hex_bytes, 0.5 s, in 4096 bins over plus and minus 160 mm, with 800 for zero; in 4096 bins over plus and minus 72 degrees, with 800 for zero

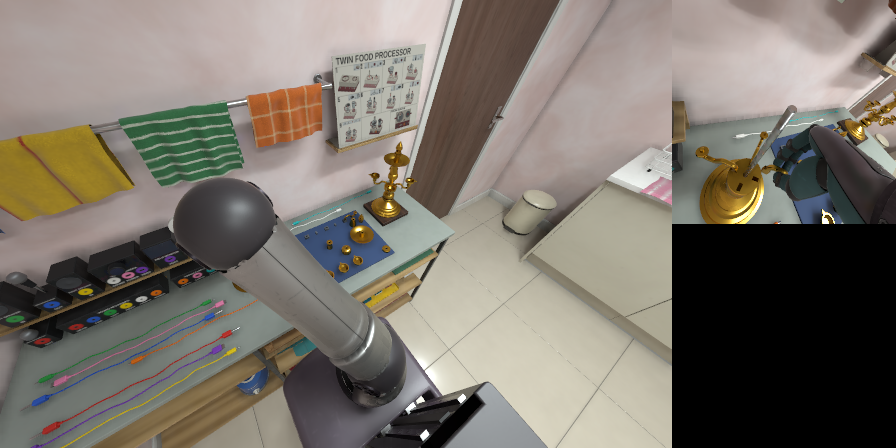R -307 626 471, -16 99 5, 28 0 96, 4, tips 15 36 124, 24 55 126, 6 56 125, -10 43 56, -22 42 51. Base. Camera 1655, 0 74 68, 100 0 0

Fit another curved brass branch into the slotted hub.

7F17EF898800800800FFF800800800800800800800800800800800800800800800800800800
